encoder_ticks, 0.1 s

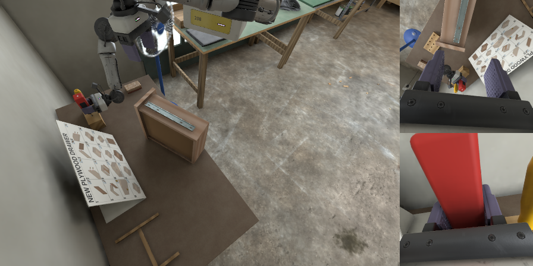R joints 62 41 -120 67 -25 -78 -35, 626 -472 923, 84 -55 5, -55 -84 -1, 42. L joints 113 -3 -94 54 106 -107 -36, 579 -42 1361, 1 17 -99, 100 -5 0, 62. Torso joints 465. Base. Camera 976 298 1700, -50 -17 -85, -39 92 5
2759,2520,683,2812,1769,1156,1651,42,3335,2014,976,2662,3256,828,1636,62,465,0,0,2048

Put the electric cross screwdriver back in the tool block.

2757,2519,682,2810,1769,1156,1650,32,3336,2015,977,2662,3257,828,1637,62,465,0,0,2048
